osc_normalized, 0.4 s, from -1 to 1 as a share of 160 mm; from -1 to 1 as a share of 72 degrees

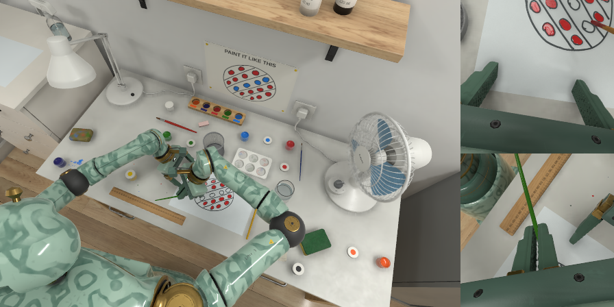R 432 -104 838, -33 45 -83, 80 61 1, 5. L 536 -87 766, -11 -54 -84, -98 20 0, 96. Base. Camera 192 -323 1700, 45 9 -89, 22 -98 1

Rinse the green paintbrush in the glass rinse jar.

[0.126, -0.541, 0.284, 0.111, 0.042, -0.392, 0.99, 0.000, 0.000, 0.000, 0.000, 0.000, 0.000, -0.75, 0.000, 0.000, 0.000]
